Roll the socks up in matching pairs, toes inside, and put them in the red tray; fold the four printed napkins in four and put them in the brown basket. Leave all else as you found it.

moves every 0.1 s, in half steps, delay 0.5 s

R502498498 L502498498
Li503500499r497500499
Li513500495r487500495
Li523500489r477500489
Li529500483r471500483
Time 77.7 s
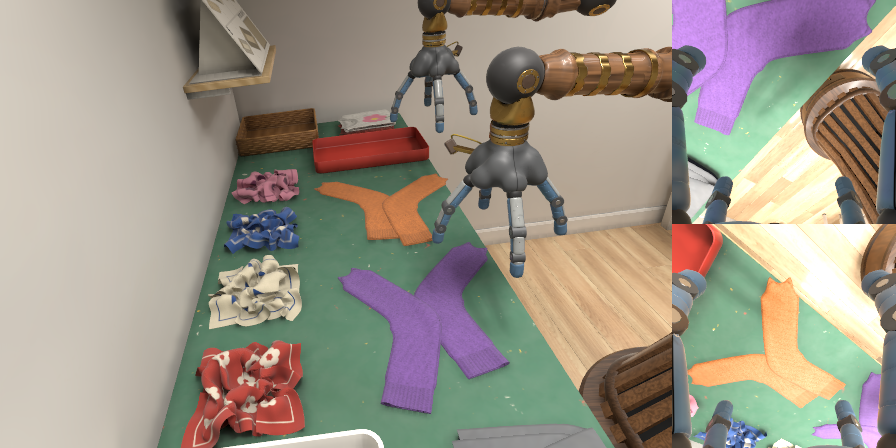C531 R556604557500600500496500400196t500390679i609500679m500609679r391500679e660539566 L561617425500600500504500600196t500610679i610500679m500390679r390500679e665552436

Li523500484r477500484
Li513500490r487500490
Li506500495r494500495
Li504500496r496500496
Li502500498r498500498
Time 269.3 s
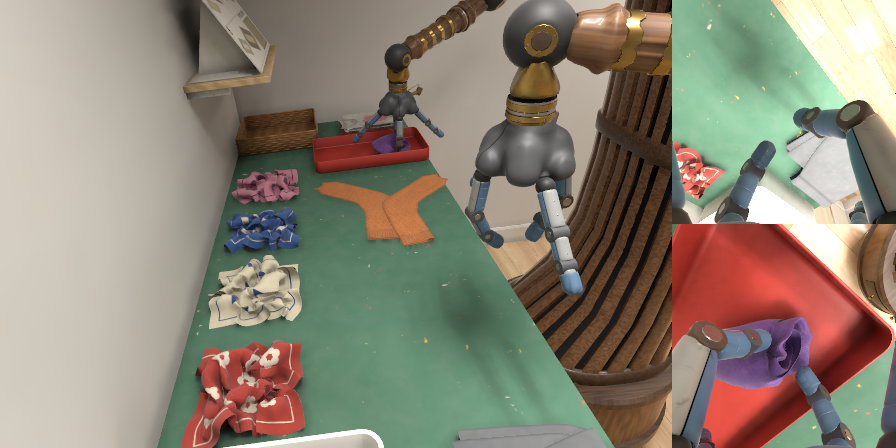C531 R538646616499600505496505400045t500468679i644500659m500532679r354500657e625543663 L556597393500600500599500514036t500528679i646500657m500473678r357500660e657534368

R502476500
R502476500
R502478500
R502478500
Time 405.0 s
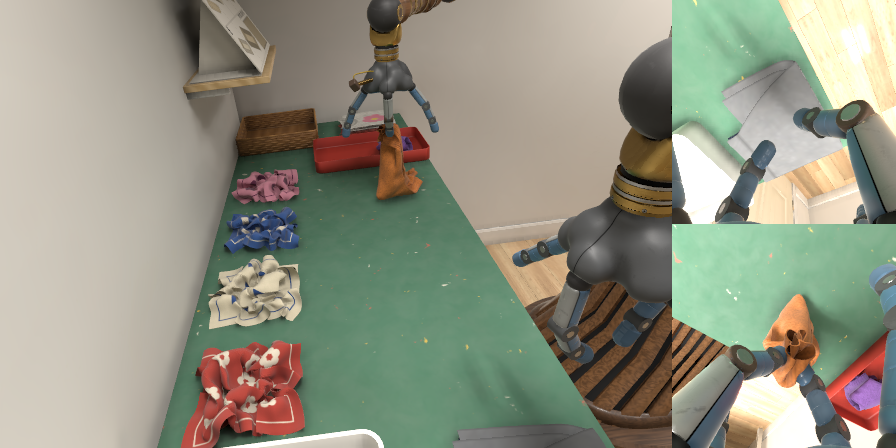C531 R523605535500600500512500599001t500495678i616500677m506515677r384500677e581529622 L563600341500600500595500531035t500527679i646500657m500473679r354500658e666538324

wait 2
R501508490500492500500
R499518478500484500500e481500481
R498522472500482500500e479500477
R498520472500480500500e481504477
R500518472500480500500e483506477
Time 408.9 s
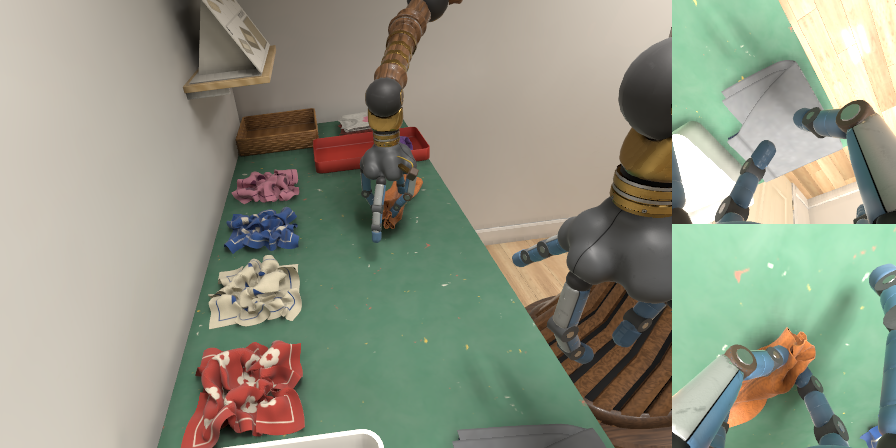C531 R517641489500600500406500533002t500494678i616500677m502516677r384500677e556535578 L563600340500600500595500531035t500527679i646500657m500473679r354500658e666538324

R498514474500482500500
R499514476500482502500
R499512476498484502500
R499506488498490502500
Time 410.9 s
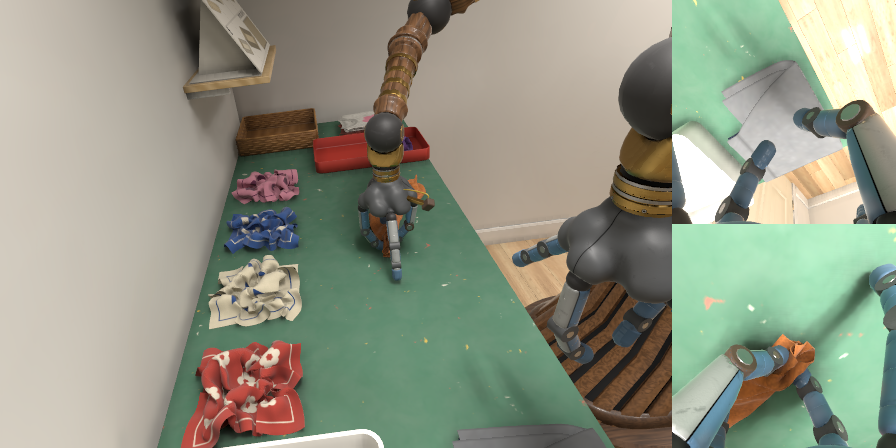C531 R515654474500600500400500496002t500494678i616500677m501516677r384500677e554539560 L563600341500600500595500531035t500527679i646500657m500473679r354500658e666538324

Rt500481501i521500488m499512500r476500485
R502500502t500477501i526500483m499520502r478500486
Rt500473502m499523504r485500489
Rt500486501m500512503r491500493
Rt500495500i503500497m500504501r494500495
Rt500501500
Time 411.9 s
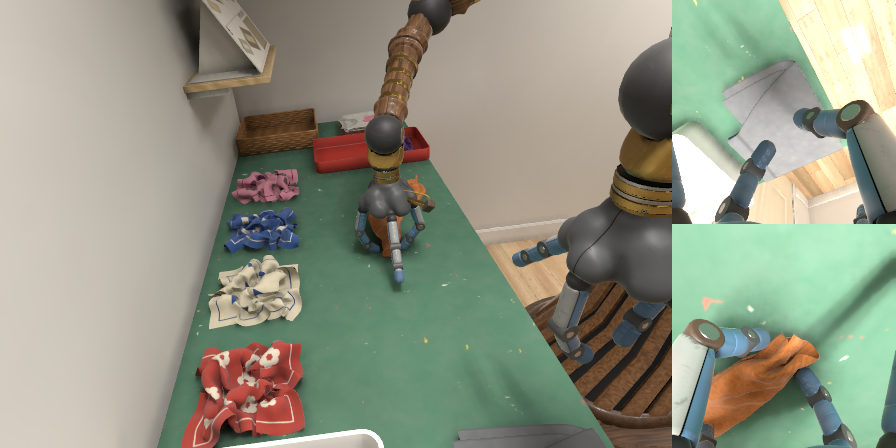C531 R515654474500600500400500496052t500464679i645500658m500536679r356500659e555539560 L563600341500600500595500531035t500527679i646500657m500473679r354500658e666538324

hold
hold
hold
hold
hold
Ri504500496
R502500502
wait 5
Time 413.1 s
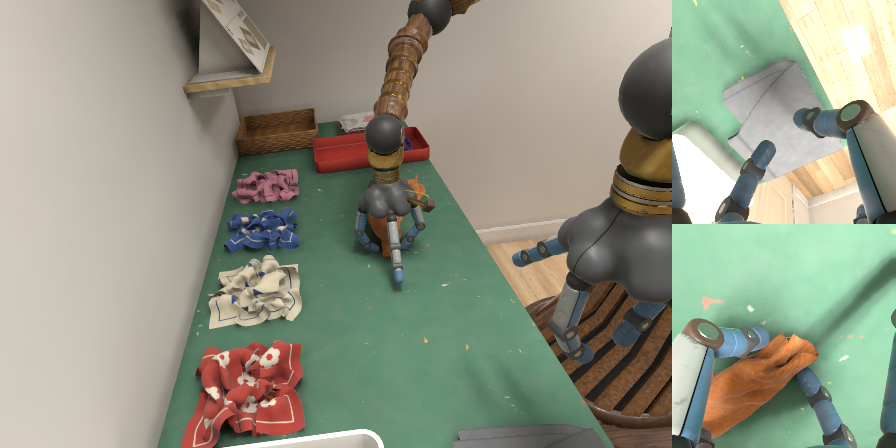C531 R515654474500600500400500496050t500465679i643500660m500535679r354500657e555539560 L563600341500600500595500531035t500527679i646500657m500473679r354500658e666538324

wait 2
R502486502
R502474502
R500468502
R502470502
R502470502e492482500
R502470502
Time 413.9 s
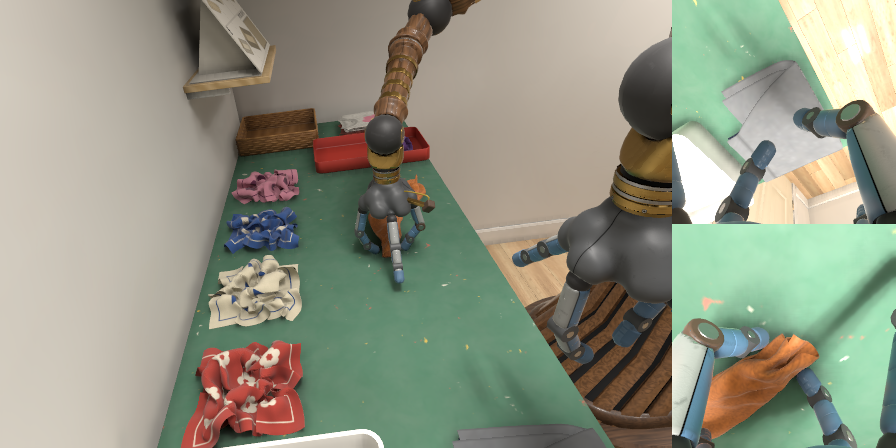C531 R515653474500600500400500496050t500465679i643500660m500535679r354500657e554539560 L563600340500600500595500531035t500527679i646500657m500473679r354500658e666538324

R502470502
R504472506500498500500
R512482531500490500500
R520494561500482500500e507490554
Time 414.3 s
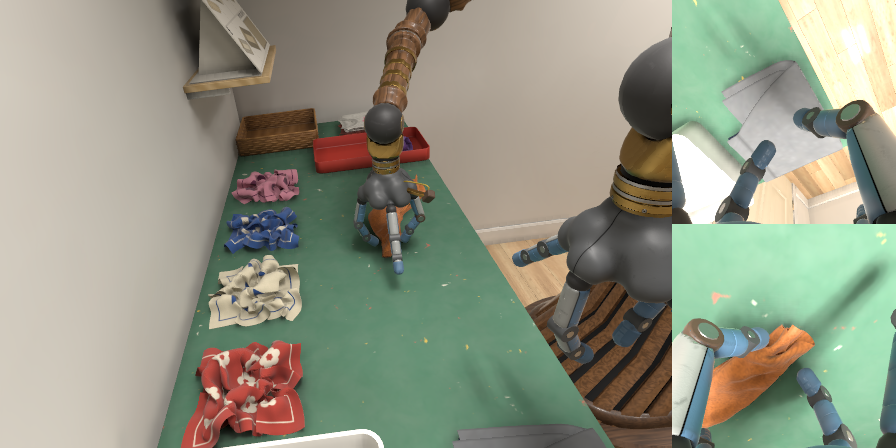C531 R515647474500600500400500496050t500465679i643500660m500535679r354500657e553536562 L563600341500600500595500531035t500527679i646500657m500473679r354500658e666538324

R526500573498480500500e510488566
R527500575498478500500e512488563
R524500573500478500500
R524498571500480500500
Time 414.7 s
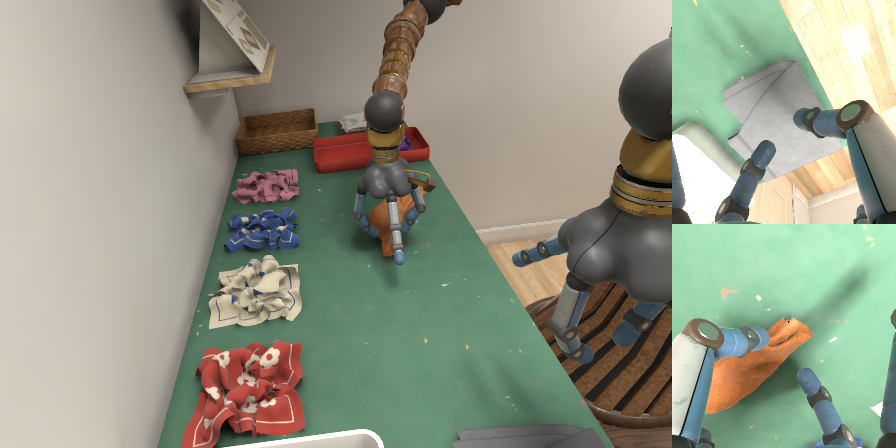C531 R516642476500600500400500493050t500465679i643500660m500535679r354500657e553533567 L563600340500600500595500531035t500527679i646500657m500473679r354500658e666538324

R526500571500480500500
R526500573500478500500e517482557
R526500573500478500500e517478553
R524498573500478500500e521478555
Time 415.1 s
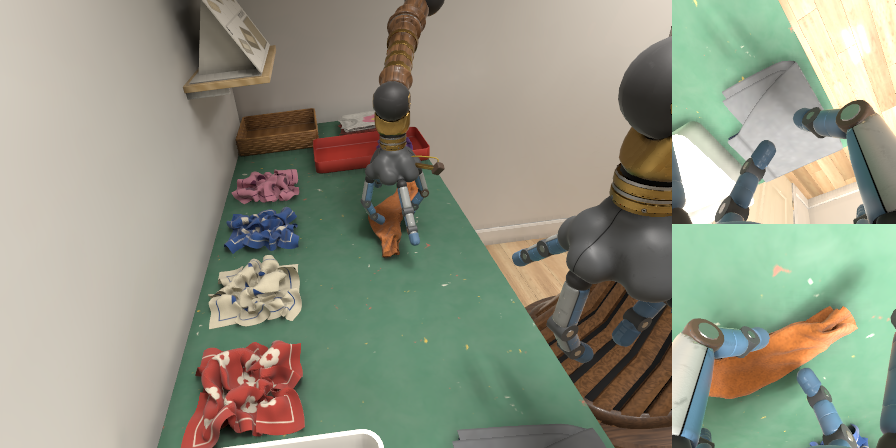C531 R521642492499600499403498476050t500465679i643500660m500535679r354500657e556530583 L563600341500600500595500531035t500527679i646500657m500473679r354500658e666538324

R524498573500480500500e523480553
R524500573500480500500e523478551
R524500571500478500500
R524500573500478500500
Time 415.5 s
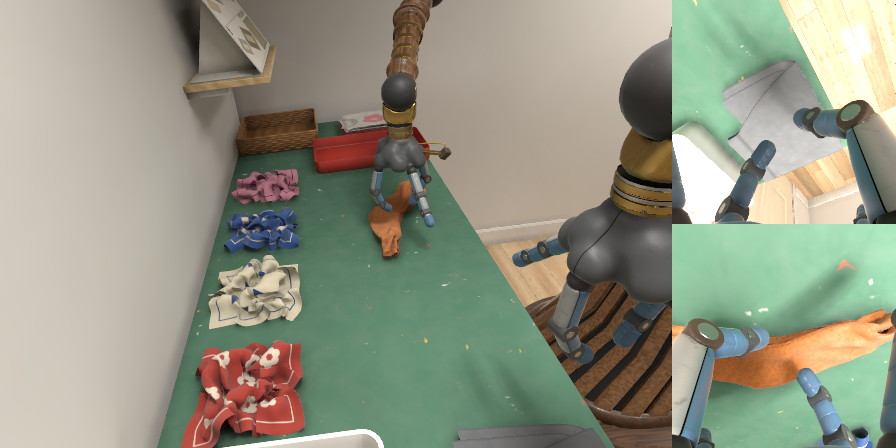C531 R527642508498600499408498460050t500465679i643500660m500535679r354500657e561526597 L563600340500600500595500531035t500527679i646500657m500473679r354500658e666538324

R526500573500480500500
R526498573500480500500
R524498573500478500500e527468542
R524500573500478500500e526468538
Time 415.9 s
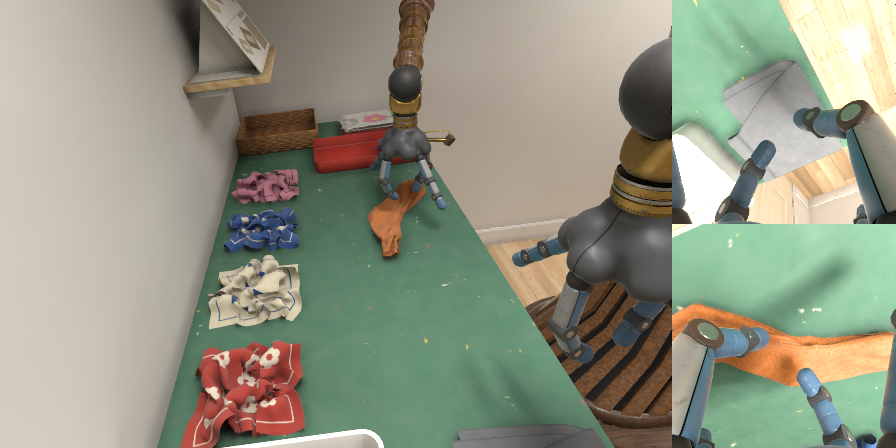C531 R532642523497600498416497446050t500465679i643500660m500535679r354500657e567521610 L563600341500600500595500531035t500527679i646500657m500473679r354500658e666538324

R524500571500480500500e528470538
R524500567500482500500
R517500543500488500500
hold
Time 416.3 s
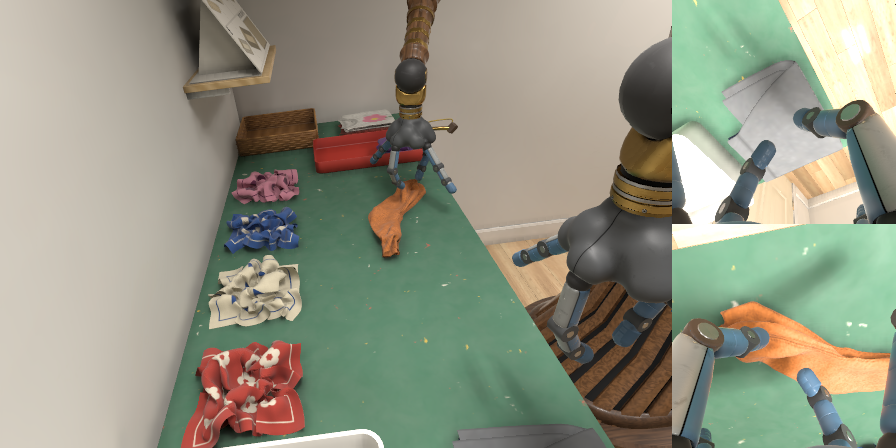C531 R537642539497600497426496433050t500465679i643500660m500535679r354500657e575515621 L563600341500600500595500531035t500527679i646500657m500473679r354500658e666538324

hold
hold
hold
R498512498500490500500t500503500i503500497m500498500
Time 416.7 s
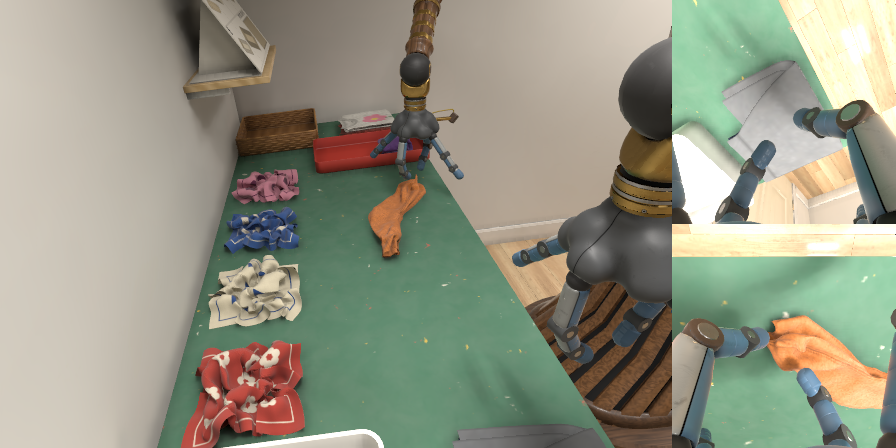C531 R542642552497600497436496423050t500465679i643500660m500535679r354500657e581510629 L563600341500600500595500531035t500527679i646500657m500473679r354500658e666538324

R496524496498482502500t500504498i502500498m500493497r501500501
R498526496498486502500t500502500i503500497m500498500r499500500
R502522500t500504498i503500497m500492497r502500502
R502520502t500510496i499500500m500485494r506500505
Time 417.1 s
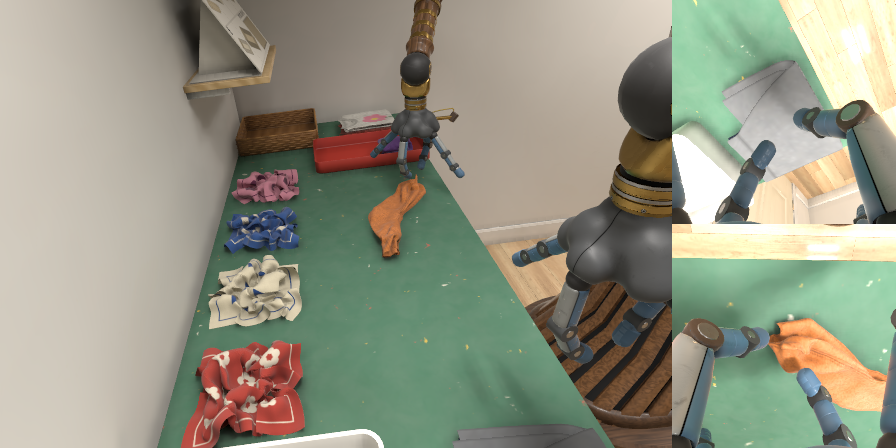C531 R542642552498600497436496423050t500465679i643500660m500535679r354500657e581510629 L563600341500600500595500531035t500527679i646500657m500473679r354500658e666538324

R502518502t500499501i503500497m500502501r501500500e512532501
R502518502i503500497r496500496e518538505
R502518502i508500493r492500492e514534501
R502514500r492500493e508526498
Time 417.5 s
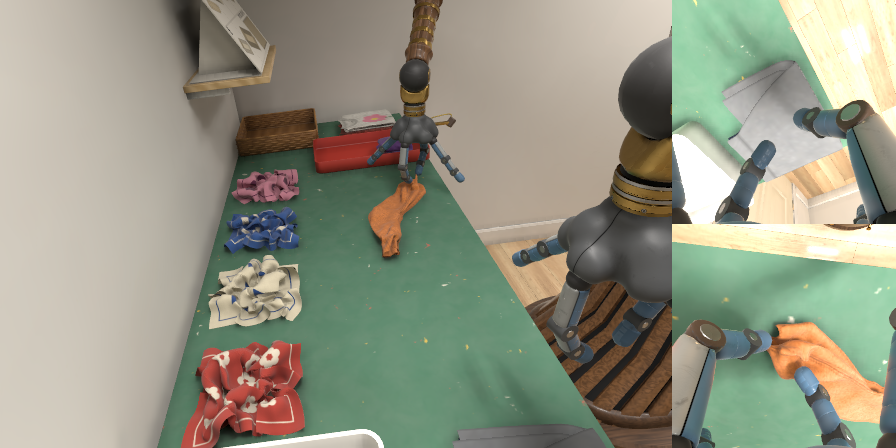C531 R541648551497600496444495418042t500469678i642500662m500530678r354500657e580513627 L563600341500600500595500531035t500527679i646500657m500473679r354500658e666538324

R502510500r495500496e502514496
R502508502r495500496
R502508502i504500496r499500499
R502506502i504500496
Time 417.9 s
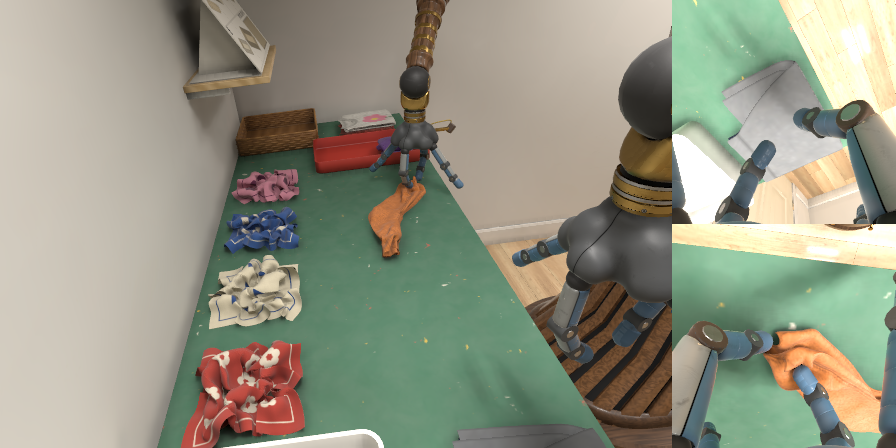C531 R541652551497600496443495418043t500468679i639500663m500531678r359500662e583519628 L563600341500600500595500531035t500527679i646500657m500473679r354500658e666538324

hold
hold
hold
R500500500t500503500i503500497m500498500
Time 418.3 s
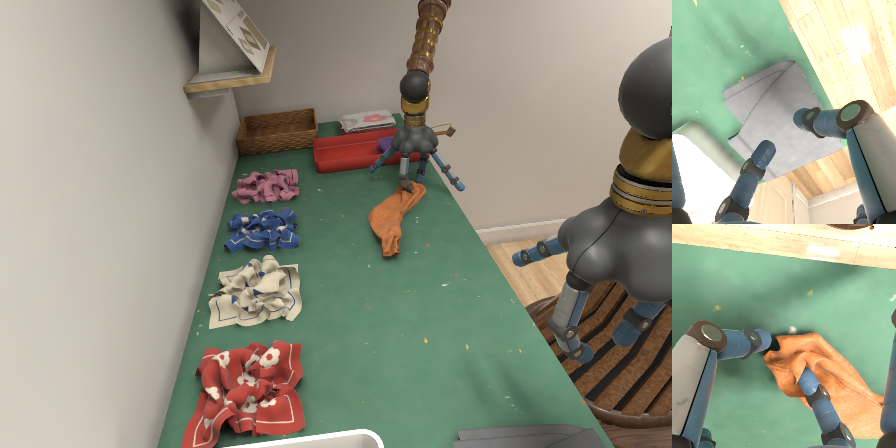C531 R541654551497600496443495418044t500468679i643500660m500532679r354500658e583521627 L563600341500600500595500531035t500527679i646500657m500473679r354500658e666538324

R498500498498500500500t500505500m500496500
R498500496498500502500t500505500
R500500496498500502500t500505500m500496501
R500500496498500502500t500505500m500496501
R500500498496500502500t500505500m500496501
R500500498t500505500m500495500
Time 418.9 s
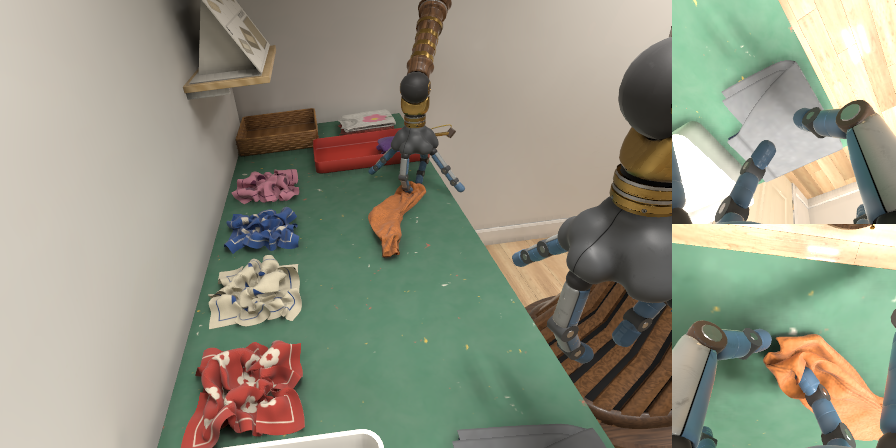C531 R541654551497600496443495418041t500469679i643500661m500530678r356500659e583522627 L563600341500600500595500531035t500527679i646500657m500473679r354500658e666538324

R498500498t500505500m500495500
R498500496498500502500t500505500m500495500
R500500496t500505500m500495500
R500500498498500502500t500505500m500495500
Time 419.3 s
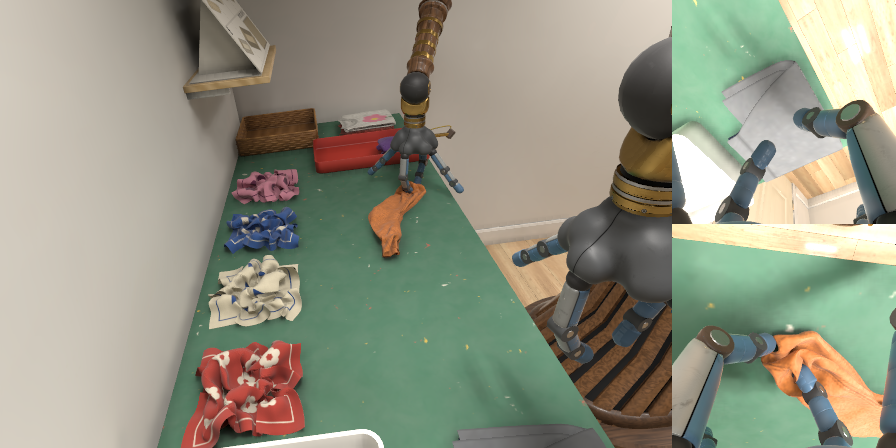C531 R540654549496600494443493418029t500476679i642500661m500524679r356500659e584522628 L563600341500600500595500531035t500527679i646500657m500473679r354500658e666538324

R498500498t500506500m500495500
R498500498498500500500t500506500m500495500
R498500496496500500500t500506500m500494500
R498500496t500507499m500494500
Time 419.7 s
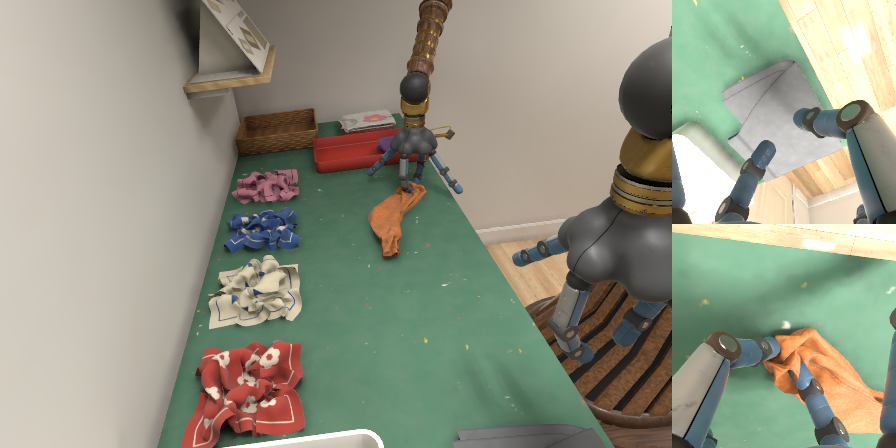C531 R540654548494600492444490418017t500482679i642500661m500519679r356500659e585523628 L563600341500600500595500531035t500527679i646500657m500473679r354500658e666538324

R498500496498500502500t500507499m500494500
Rt500504498m500494500
R498502496498500502500t500512493i502500498m500486492r500500499
Rt500521488i499500501m500474483r504500503
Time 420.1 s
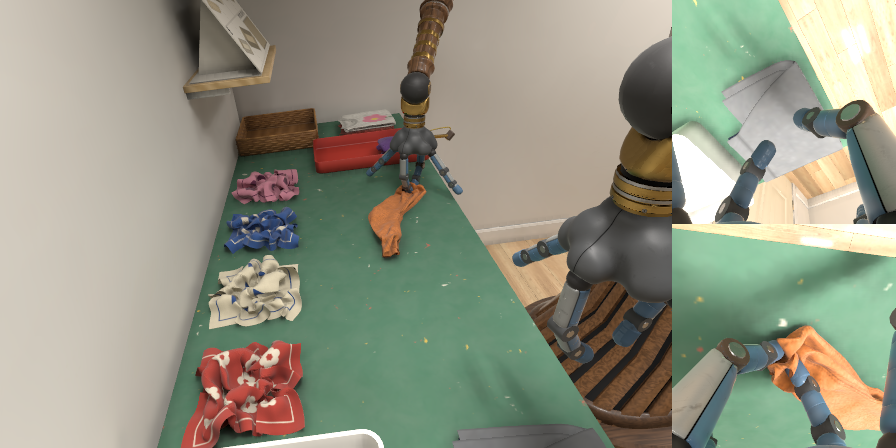C531 R539654548494599491444489418006t500488680i642500661m500514679r356500659e585523628 L563600341500600500595500531035t500527679i646500657m500473679r354500658e666538324

Rt500528483i495500504m500467476r507500506
Ri493500505r507500505
Ri492500506r505500504
Ri492500506r505500503
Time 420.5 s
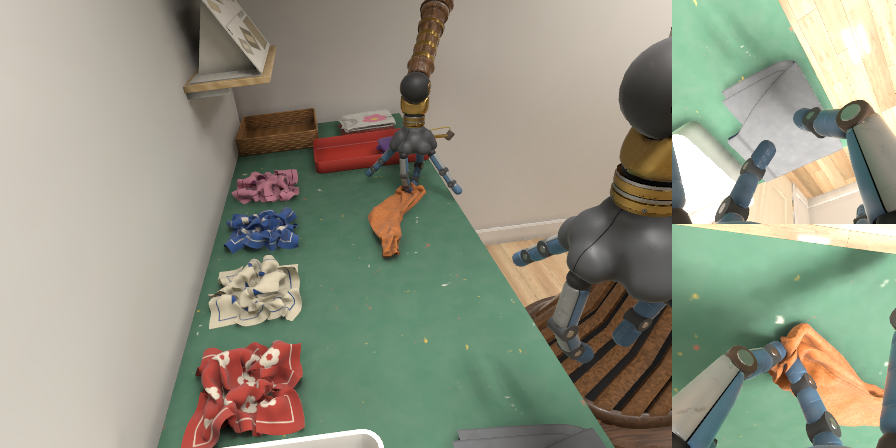C531 R538654547493599490444487418002t500489682i642500661m500510681r356500659e586524628 L563600341500600500595500531035t500527679i646500657m500473679r354500658e666538324

Ri492500505r507500504
Ri495500503
Rr507500504
Ri496500502r508500504
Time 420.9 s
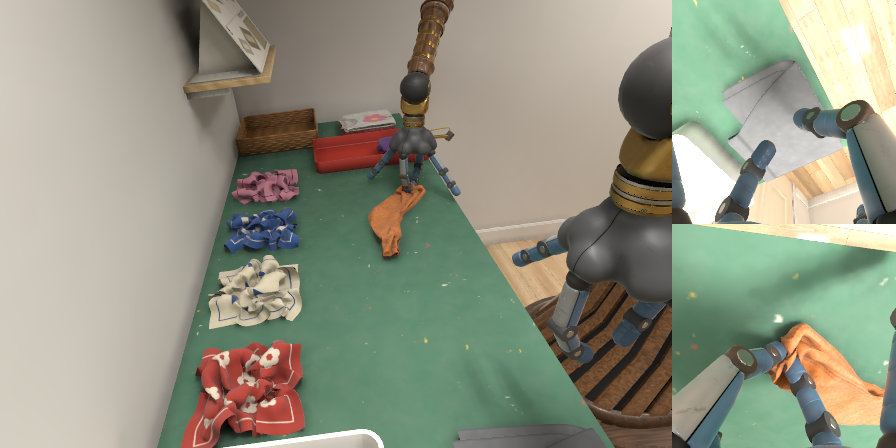C531 R538654547493599489444487418001t500490681i635500666m500510680r366500667e586524628 L563600341500600500595500531035t500527679i646500657m500473679r354500658e666538324

R498494496506502496500i495500503
R496484492513502491500i495500503r506500503
R493480490519502489500i496500502r505500502
R493480490519502487500i498500501
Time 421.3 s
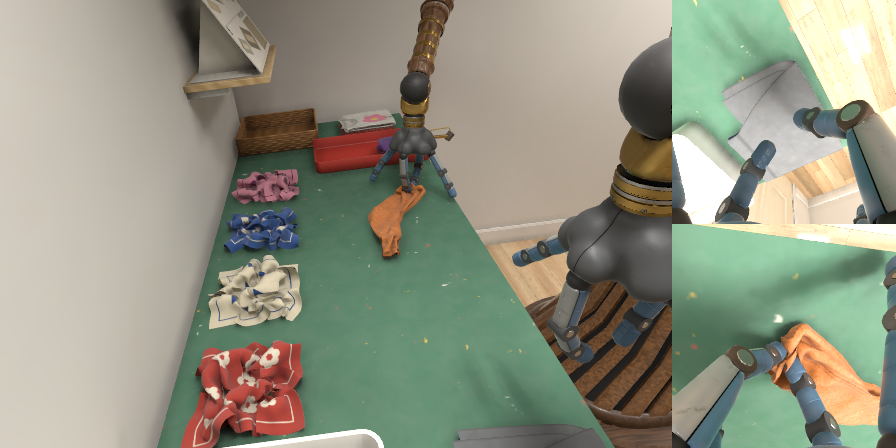C531 R538654547493599489444487418001t500490681i627500672m500510680r373500672e586524628 L563600341500600500595500531035t500527679i646500657m500473679r354500658e666538324

R491484488521502485500r503500501e438484438
R489486487525502482500i498500500e433488424
R489488485525502482500e435494416
R489490483525502482500i498500501e445500419
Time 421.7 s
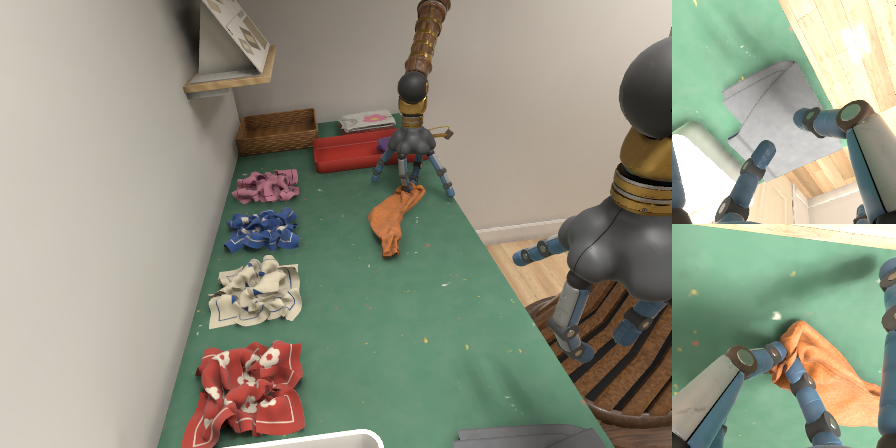C531 R537652546497600496443495418000t500490681i623500675m500510680r381500676e579522623 L563600341500600500595500531035t500527679i646500657m500473679r354500658e666538324

R489490483525502482500i497500501e451506417
R491490485523500483500e455508415
R496494492515500489500i497500501
hold
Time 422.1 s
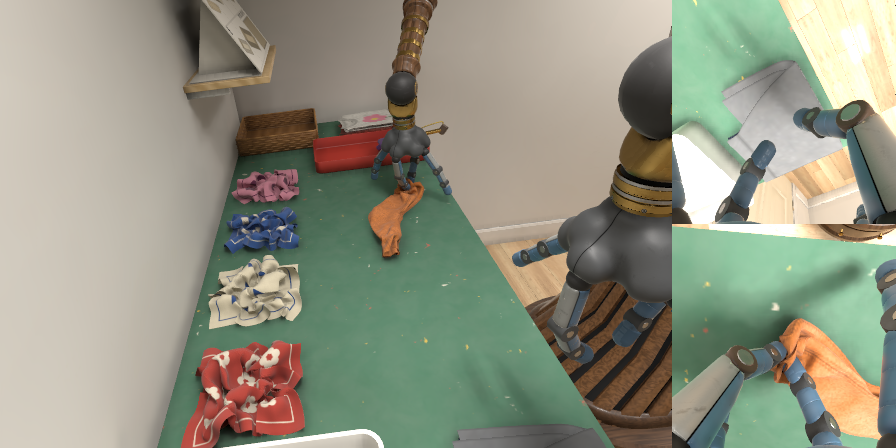C531 R536649544509599513442516420000t500490681i619500676m500510680r384500677e566518609 L563600341500600500595500531035t500527679i646500657m500473679r354500658e666538324

hold
hold
hold
hold
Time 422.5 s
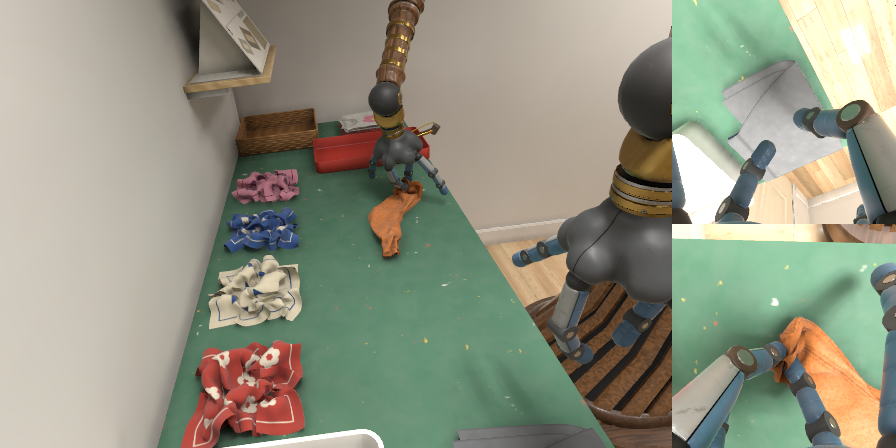C531 R533647540522593529444536425000t500490681i616500677m500510680r385500677e557519594 L563600340500600500595500531035t500527679i646500657m500473679r354500658e666538324

hold
hold
hold
hold
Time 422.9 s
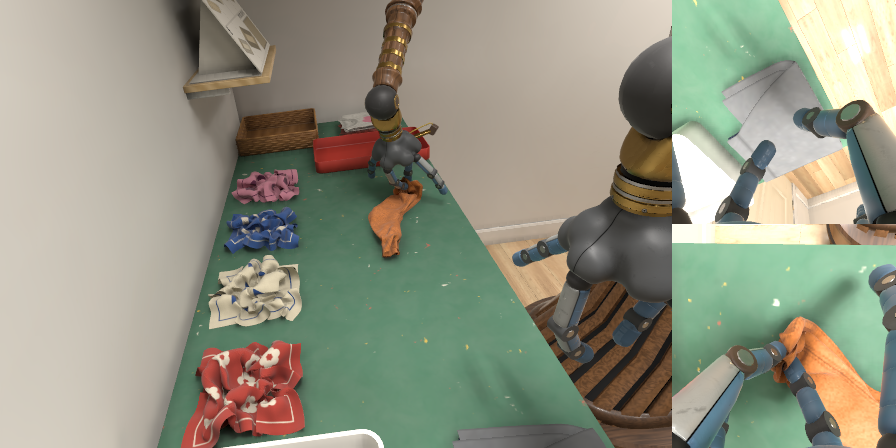C531 R534647541522593530444537426000t500490681i615500677m500510680r385500677e557519594 L563600341500600500595500531035t500527679i646500657m500473679r354500658e666538324

hold
hold
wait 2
R496500494508500494500
R489502487515502489500
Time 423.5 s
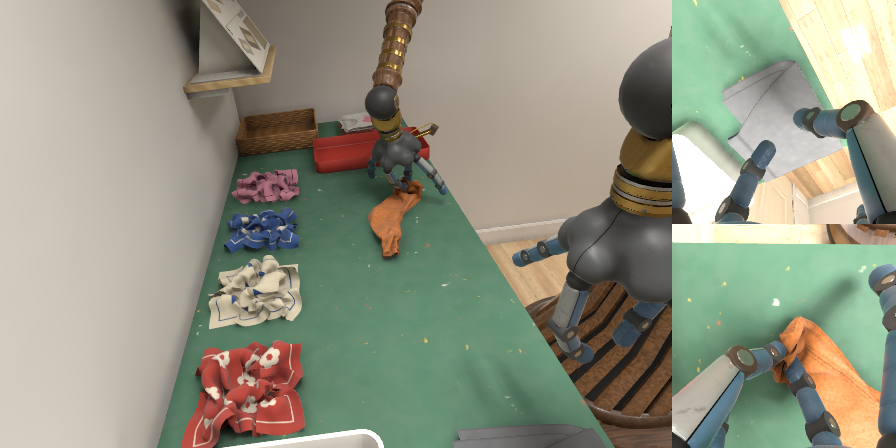C531 R534647540522593530444537426000t500490681i615500677m500510680r385500677e557519594 L563600341500600500595500531035t500527679i646500657m500473679r354500658e666538324

R487502483517502487500
R489502483517500487500
R489502485517500489500
R489502485517502489500
R491508487513500489500
R491514489511500491500
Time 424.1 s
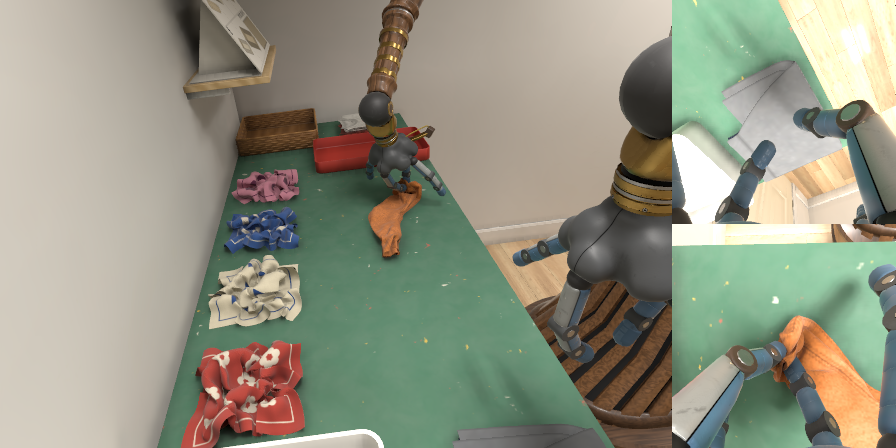C531 R532647538529588537447547430000t500490681i615500677m500509680r385500677e554522584 L563600340500600500595500531035t500527679i646500657m500473679r354500658e666538324

R491516489512500493500
R493514488512498493500
R498508494
hold
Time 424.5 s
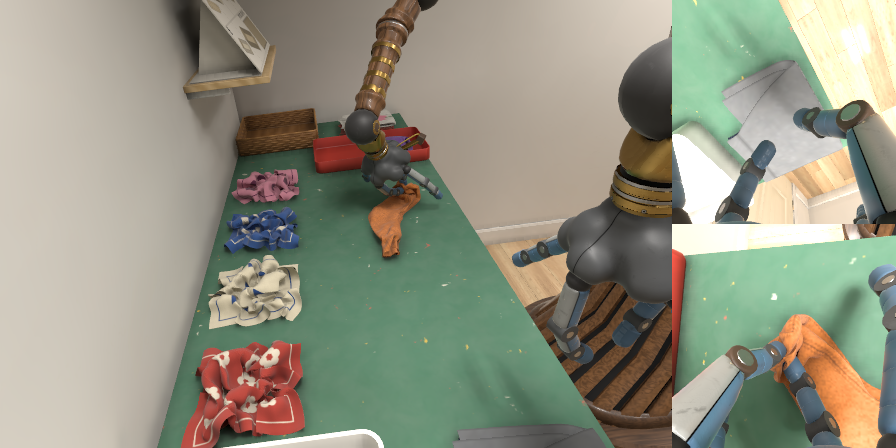C531 R529648535537580547451560437000t500489681i615500677m500509680r385500677e551527569 L563600340500600500595500531035t500527679i646500657m500473679r354500658e666538324

hold
hold
hold
hold
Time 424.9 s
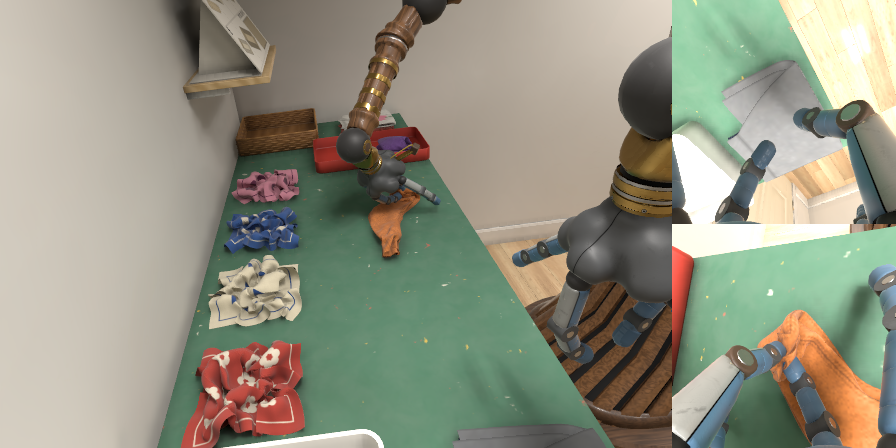C531 R527651532541574553455567441000t500489682i615500677m500509680r385500677e551533558 L563600340500600500595500531035t500527679i646500657m500473679r354500658e666538324

hold
hold
hold
hold
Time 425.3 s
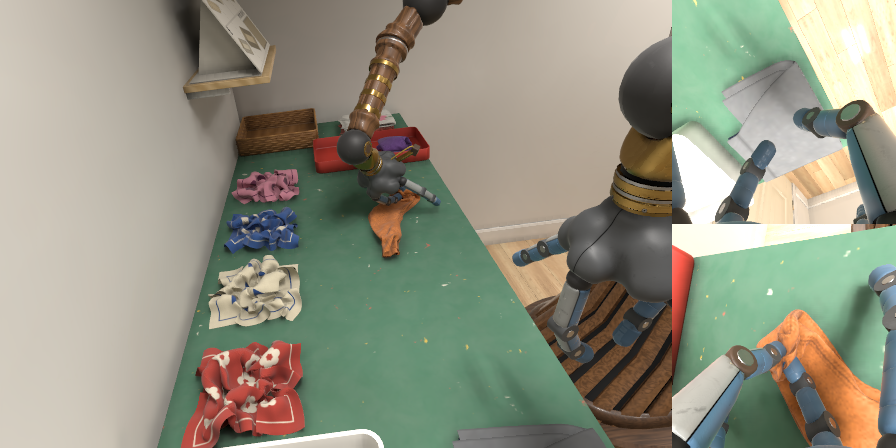C531 R527651533541574553455567441000t500489682i615500677m500509680r385500677e551532558 L563600341500600500595500531035t500527679i646500657m500473679r354500658e666538324

R500500502490500507500t500526484i501500500m500470478r499500500
R500502504481500515500t500512490i511500495m500485487r489500495
R500502504477500517500t500491497i517500491m500508496r483500491e500474562
R502502500477500515500t500482499i521500487m500521499r475500484
R500498498477500515500t500478500i516500489m500524501r479500485
R500500498477500517500t500484500i515500489m500518503
R498500498477500517500t500494499
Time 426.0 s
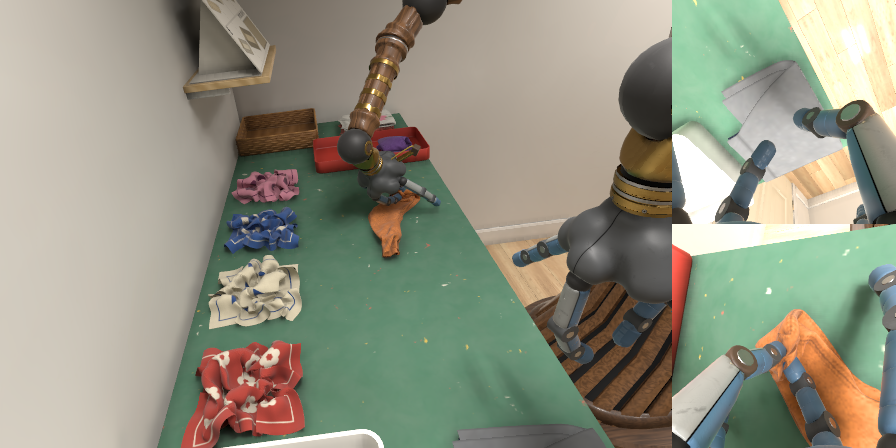C531 R527651533538578550452562438000t500489682i616500677m500509680r383500677e551530565 L563600340500600500595500531035t500527679i646500657m500473679r354500658e666538324

R498498498477500515500
R500498498477500515500t500501500m500505502
R500498498477500515500
R500498498477500515500m501503501e523494555
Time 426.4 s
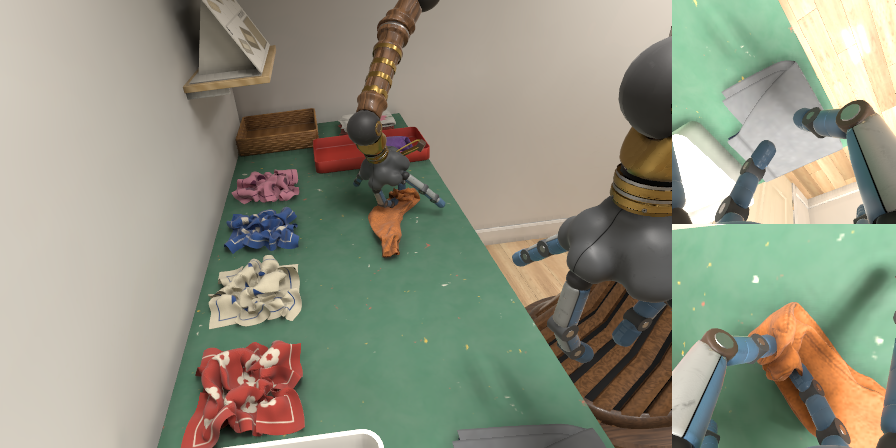C531 R526652532527589536446545429038t500470679i639500664m500527677r357500660e553525579 L563600341500600500595500531035t500527679i646500657m500473679r354500658e666538324

R500498498477500517500
R500496500477500517500m500499500
R500496500477500515500m500498500
R502496500477500515500
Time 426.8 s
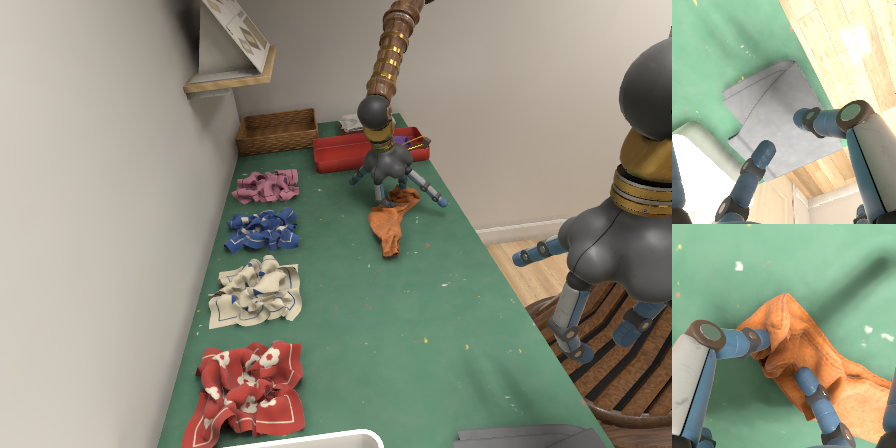C531 R525652530515597520442525423045t500468679i646500658m500532679r354500658e558524592 L563600341500600500595500531035t500527679i646500657m500473679r354500658e666538324

R502496500479500515500
R502500502487500511500
R502504502
R502506500498500500500
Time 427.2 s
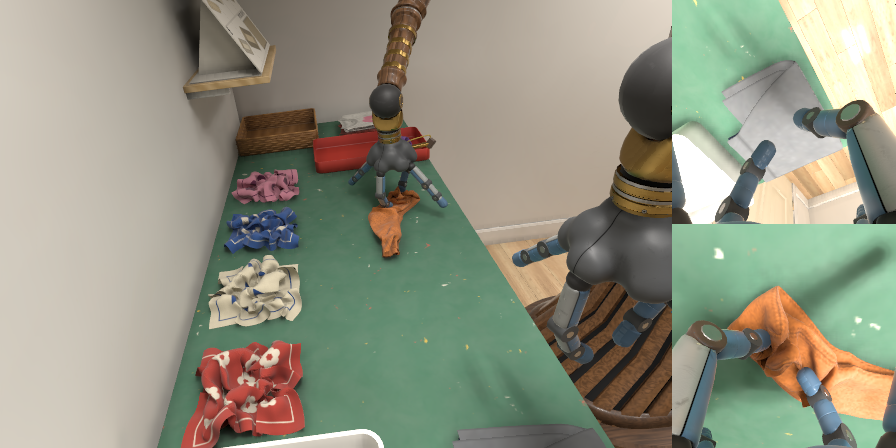C531 R524652529502600504440505420046t500468679i646500658m500533679r354500658e564523604 L563600340500600500595500531035t500527679i646500657m500473679r354500658e666538324

R500506502
hold
hold
hold
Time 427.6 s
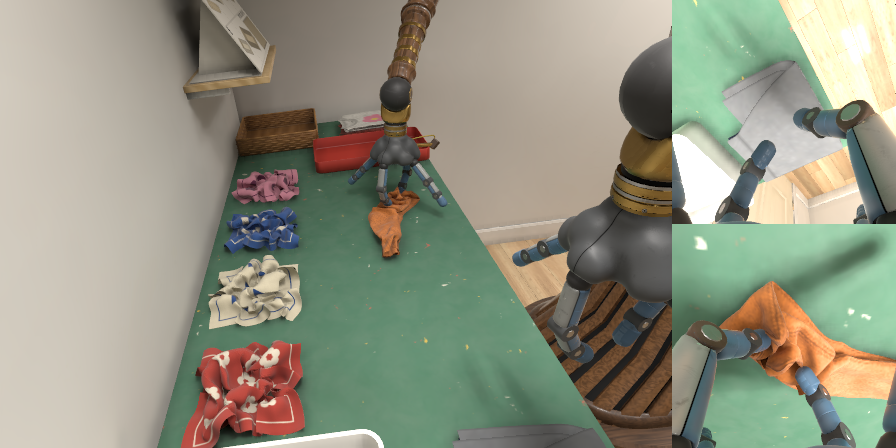C531 R524652528493599492440490420044t500468679i646500658m500532679r354500658e570525611 L563600341500600500595500531035t500527679i646500657m500473679r354500658e666538324

R502500502
hold
hold
R502492502
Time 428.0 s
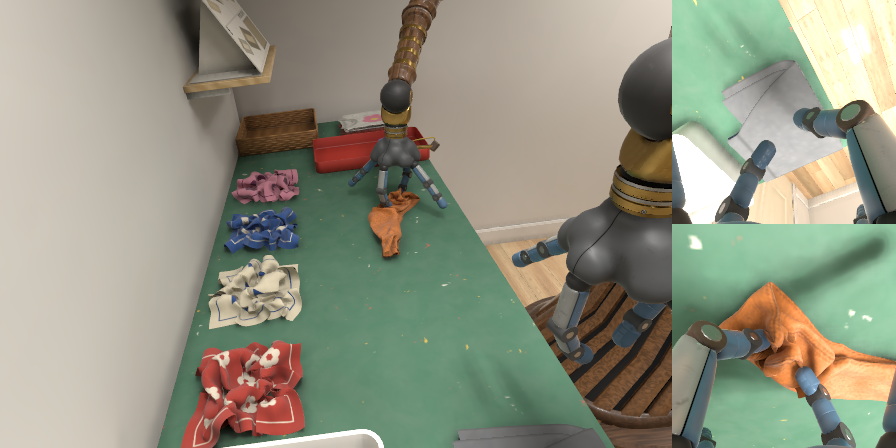C531 R524653528494599492440490421044t500468679i646500658m500532679r354500658e570526611 L563600341500600500595500531035t500527679i646500657m500473679r354500658e666538324

R502484502t500501501e494486500
R502480502
R502480502
R500482502t500500499
R502482502
R502482502
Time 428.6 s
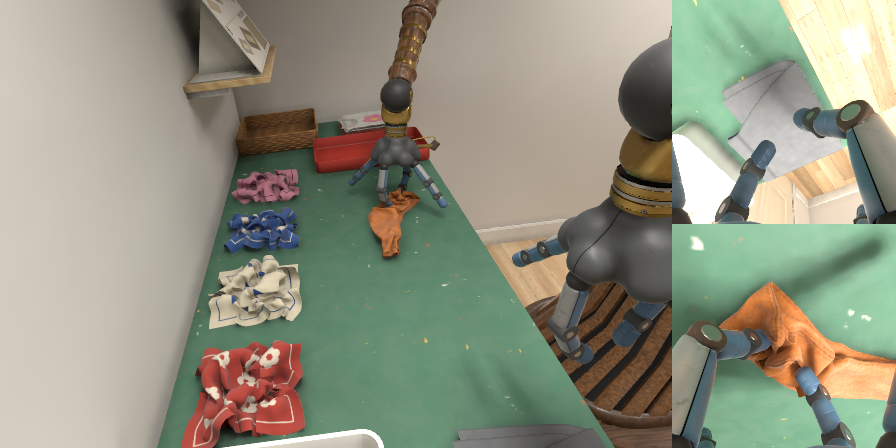C531 R524651528494599492440490421044t500468679i646500658m500532679r354500658e570524612 L563600341500600500595500531035t500527679i646500657m500473679r354500658e666538324

R502482502
R502488502
hold
hold
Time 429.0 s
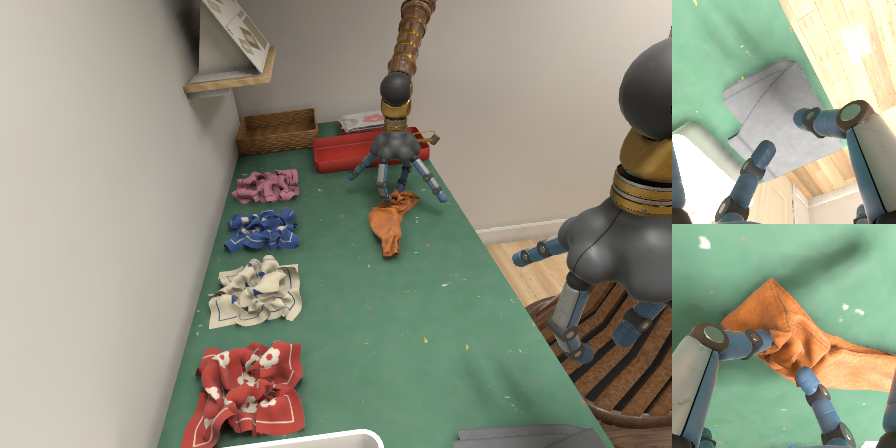C531 R524647528494599492440490421044t500469679i646500658m500532679r354500658e570522613 L563600341500600500595500531035t500527679i646500657m500473679r354500658e666538324

R509496511t500497501m500503500
R517494521498500500500t500494501m500506500
R520492527498500502500t500494500
R520492529498500502500
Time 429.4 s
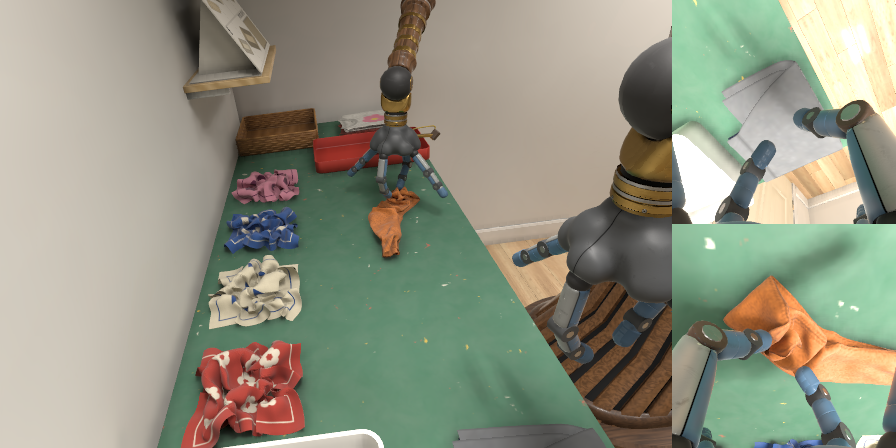C531 R524645528494599492440490421044t500469679i646500658m500532679r354500658e570520614 L563600341500600500595500531035t500527679i646500657m500473679r354500658e666538324

R522492527
R520494527498502500500e515488521
R520492525
R518492527498502502500
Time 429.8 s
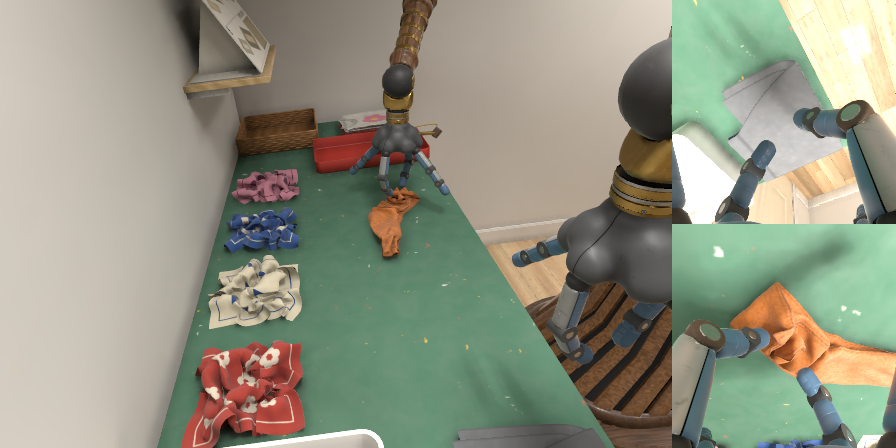C531 R527644532493599491440489421053t500464679i646500658m500536679r354500658e573519618 L563600341500600500595500531035t500527679i646500657m500473679r354500658e666538324

R520494527
R520494525
R513494515
hold
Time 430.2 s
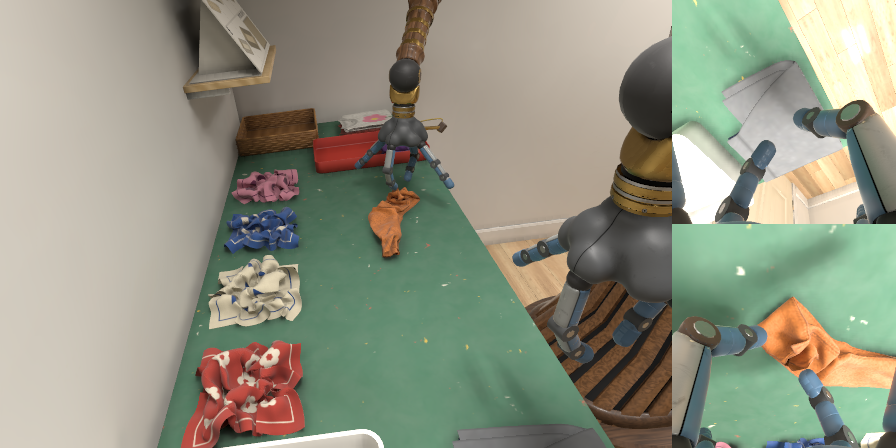C531 R531642537492599490440487421056t500462679i646500658m500538679r354500658e577517623 L563600341500600500595500531035t500527679i646500657m500473679r354500658e666538324

hold
hold
hold
hold
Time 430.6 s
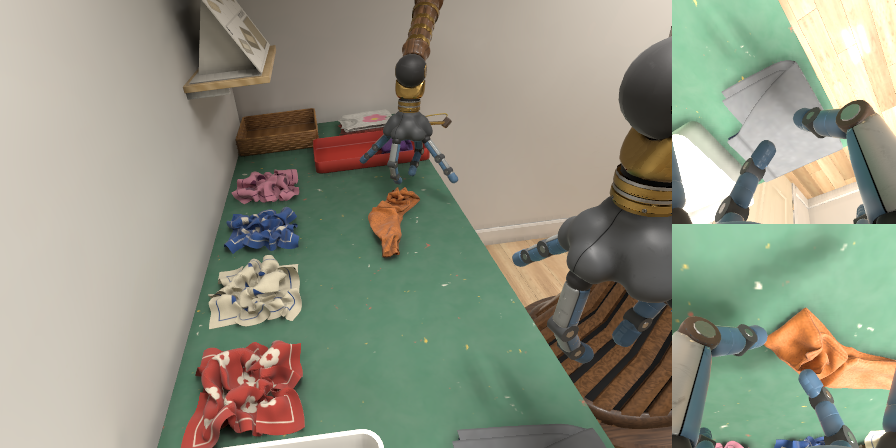C531 R534641542491599489439486422056t500462679i646500658m500538679r354500658e582516628 L563600341500600500595500531035t500527679i646500657m500473679r354500658e666538324

R497504490t500498500m500502500
R493510476502502498500
R492512470t500499500
R492512474504502498500
R497518486
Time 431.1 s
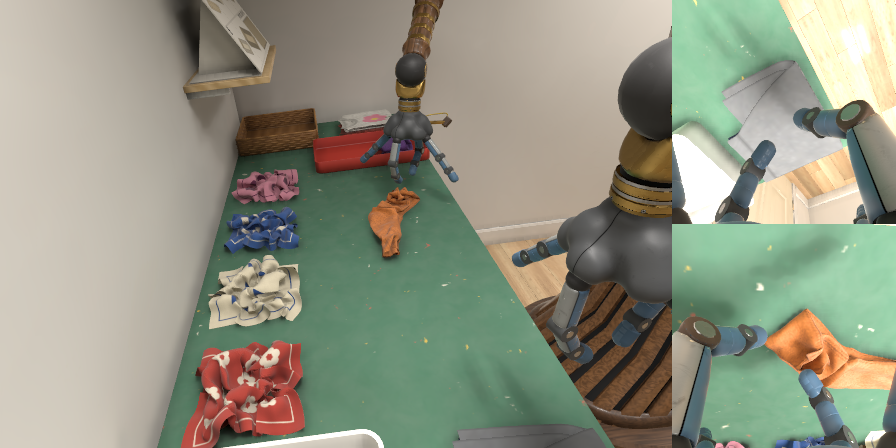C531 R534641542492599489439486422056t500462679i646500658m500538679r354500658e581516628 L563600341500600500595500531035t500527679i646500657m500473679r354500658e666538324

R500522496
R502522502e495512490
R504522502
R502522502
